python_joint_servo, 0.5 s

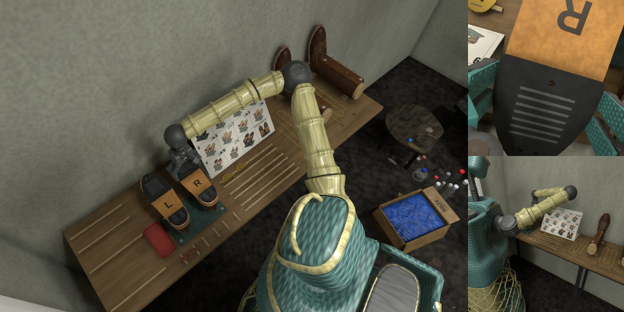R joints 122 46 61 113 -72 -77 -103, 674 -184 164, 0 1 -100, 30 95 1, 103. Torso joints 613. Base. Camera 125 256 1299, 30 -44 -84, -85 -53 -3
arm.servo_j([2.132, 0.803, 1.059, 1.978, -1.250, -1.342, -1.793])
arm.gripper.move(0.103)
torso.move(0.613)
base.move(0.000, 0.000, 0.000)

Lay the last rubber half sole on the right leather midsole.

arm.servo_j([2.126, 0.804, 1.052, 1.981, -1.259, -1.332, -1.792])
arm.gripper.move(0.094)
